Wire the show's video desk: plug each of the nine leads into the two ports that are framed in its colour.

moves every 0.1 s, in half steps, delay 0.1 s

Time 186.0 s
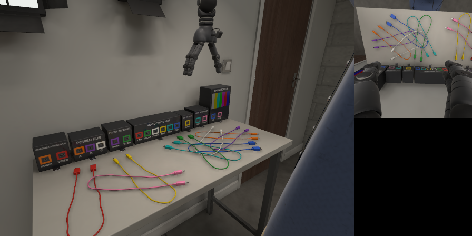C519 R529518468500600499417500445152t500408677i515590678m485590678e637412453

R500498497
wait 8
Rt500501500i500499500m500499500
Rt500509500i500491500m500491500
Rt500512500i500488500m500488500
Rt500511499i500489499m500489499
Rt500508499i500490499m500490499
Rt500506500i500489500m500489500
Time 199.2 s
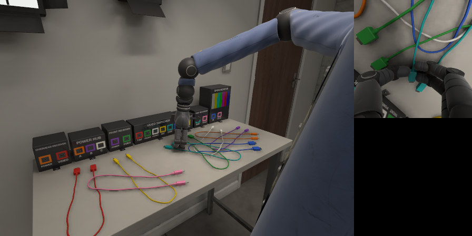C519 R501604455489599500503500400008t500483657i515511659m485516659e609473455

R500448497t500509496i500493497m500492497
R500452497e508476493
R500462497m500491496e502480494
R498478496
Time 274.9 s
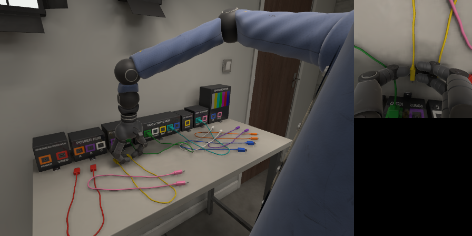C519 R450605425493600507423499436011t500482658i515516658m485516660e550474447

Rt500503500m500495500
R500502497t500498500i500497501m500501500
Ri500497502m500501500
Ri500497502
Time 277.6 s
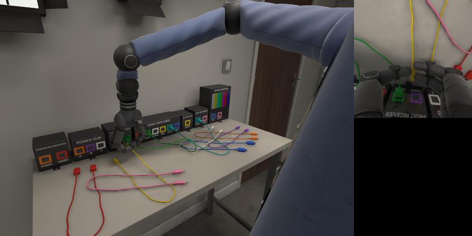C519 R450593426493599508423500436002t500486658i515509659m485513660e553467446

R553452536
R573444550500504500500e586472514
R586442559498506499500e597468512
R591446566498506499500e601476511
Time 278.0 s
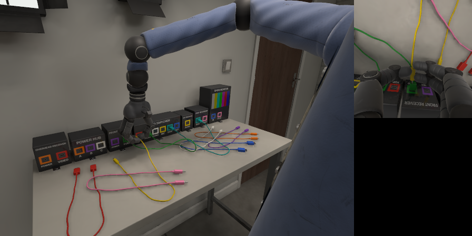C519 R460585433493599508422499437002t500486658i515509659m485513660e566462449

R594454568500504497500e605484509
R598460572500506497500e605490506
R600468573500506497500e603496505
R601482572497506498500e600502502
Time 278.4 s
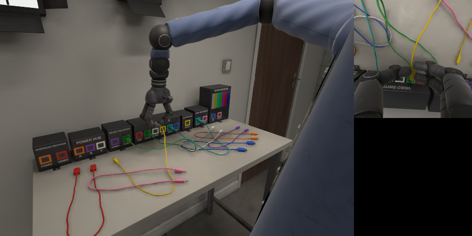C519 R480575448494600507420499440002t500486658i515509659m485513660e589457450

R603498573497506498500e596514501
R602512575500506497500e590524502
R598526572500506497500e583530501
R594536568e577530499
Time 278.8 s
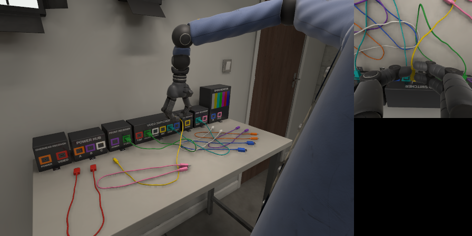C519 R502575464495600505417499444002t500486658i515509659m485513660e610459451

R590546570500504497500
R578548569501506498500
R553552562
R526552554501502498500
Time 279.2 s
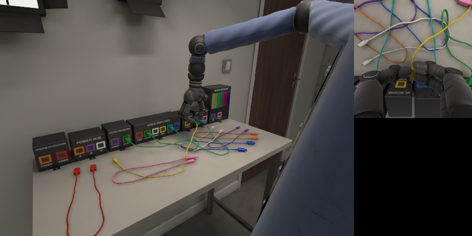C519 R521584480496600504415499447002t500486658i515509659m485513660e625466451

R502540540e480520510
R491528524
R490510510
hold
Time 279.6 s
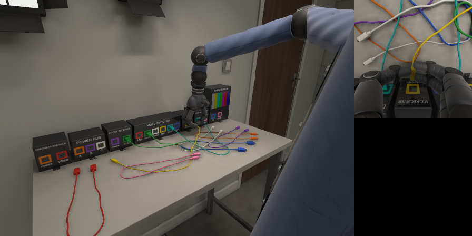C519 R523594489497600504415499448002t500486658i515509659m485513660e623471452

hold
hold
R493496509
R485496519
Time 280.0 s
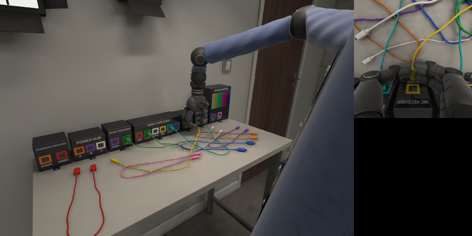C519 R523594490497600505415500448002t500486658i515509659m485513660e623471453

R484498518
R487500513
R492498507
R496496502
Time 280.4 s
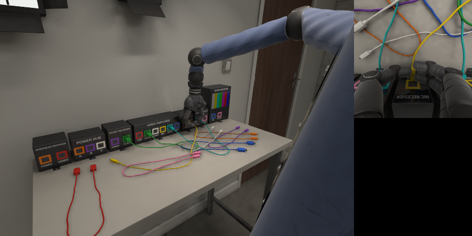C519 R520595494497600505415500448002t500486658i515509659m485513660e619472453

R499494502
R499496502502500501500
hold
hold
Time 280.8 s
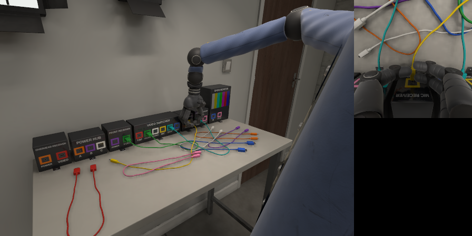C519 R520595494497600505415500447002t500486658i515509659m485513660e619472453

hold
R496496505t500522484i500481489m500479488
R493496509
R489494514
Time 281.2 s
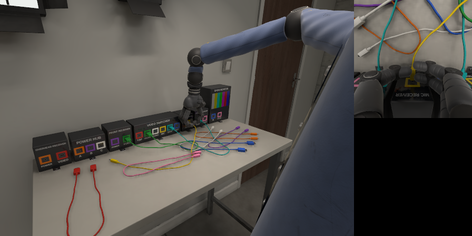C519 R519595495496600505415499447002t500486658i515509659m485513660e619472453

R489494514
R490492513
R491492511t500523483m500478487
R491498511
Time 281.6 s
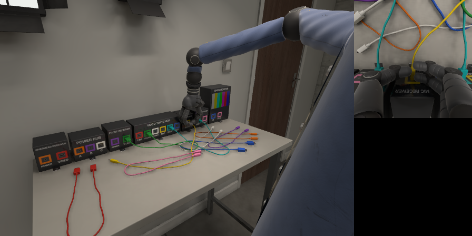C519 R518595497496600505415500447002t500486659i515508659m485513661e617472454

R493500509
R496500505e489498501
R499496502e493494499
R500496500e492500501
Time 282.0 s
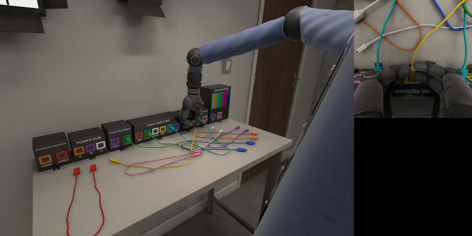C519 R518595497496600506416499446002t500486659i515508659m485513661e617472454

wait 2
Rt500521485i500483490m500481488
Rt500511492i500493495m500490493
Rt500499499i500506500m500502498
Rt500494500i500510501m500506499
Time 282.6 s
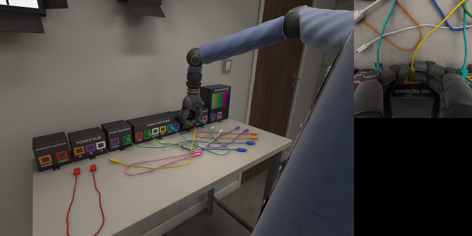C519 R518595497496600506416499446003t500486658i515509659m485513661e617471454

R497496500t500494500i500510501
Rt500494500m500505500
Rt500498500i500502500m500505500
Rm500505501
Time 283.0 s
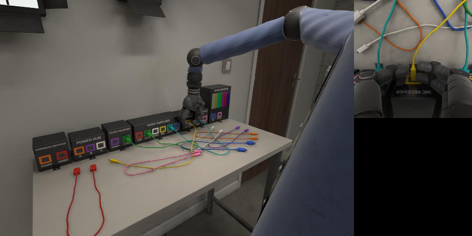C519 R519595497496600505415499447016t500479658i515519660m485516659e617471454

R498484496t500499500i500502500m500508501
R500466490m500509502
R512452469498506499500t500496500i500505500m500511501
R529450437498510499500m500508501
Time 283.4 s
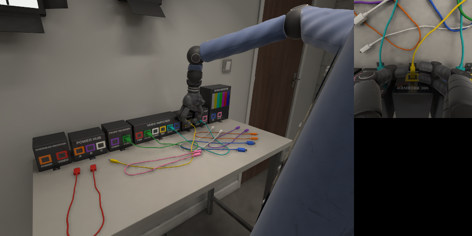C519 R519591496496600506415499447022t500478658i515521660m485524660e618470453

R531462415500524500500m500501500e548488487
R517482407500546500500m500496499
R500498406500560500500
R490506409500564500500m500497500
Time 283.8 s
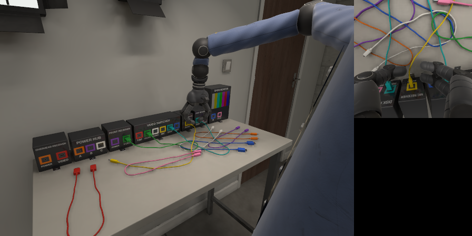C519 R524585479497600507405499469028t500475658i515524660m485526660e627467451

R489506410500564500500e483504505
R491504411500564500500e472494503
R489502413500564500500e464476500
R489504413500564500500e457474499
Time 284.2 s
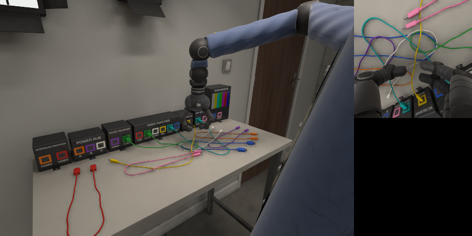C519 R522587460501600509401499516027t500475658i515524660m485524660e624467451

R489506413500564500500
R489512413498564499500
R490516419498558499500
R493522428498548499500e461512508
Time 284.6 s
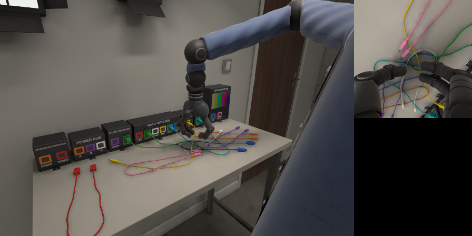C519 R520589443505599509419499558027t500475658i515524660m485524660e615464452

R494524439500538500500
R495520455500526500500
R497512472500516500500
R498506486
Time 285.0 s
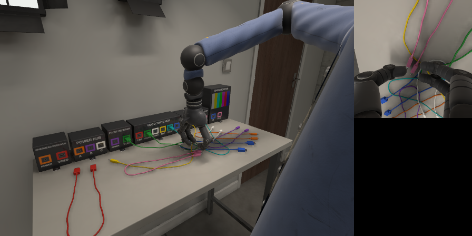C519 R519594432508599508436499576027t500475658i515524660m485524660e607466453

hold
hold
hold
R485500490498498499500t500504500i500495500m500495500
R468504480498496499500
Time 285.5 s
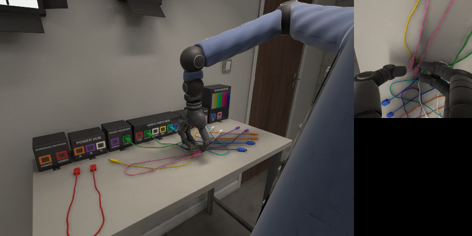C519 R519595431508599507437499578027t500475658i515524660m485524660e606467454

R454512471500494500500t500504500i500495500m500495500
R452522470500492500500t500503500i500497500m500497500e445514505
R469532478t500498500i500499500m500499500e462518506
R487536490t500500499i500498499m500498499e482526506
